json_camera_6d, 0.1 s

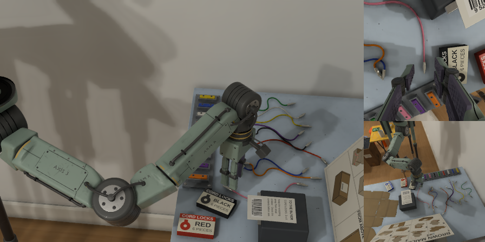R 136 143 1319, 0 77 64, -59 51 -62, 36. Base. Camera 1015, 0 -77 -64
{"arm": {"position": [0.136, 0.143, 1.319], "rotation": [0.808, 0.377, -0.453, -0.589, 0.514, -0.623], "gripper": 0.036}, "base": [0.000, 0.000, 0.000]}

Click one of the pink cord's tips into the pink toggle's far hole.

{"arm": {"position": [0.136, 0.144, 1.320], "rotation": [0.808, 0.376, -0.454, -0.589, 0.524, -0.615], "gripper": 0.018}, "base": [0.000, 0.000, 0.000]}
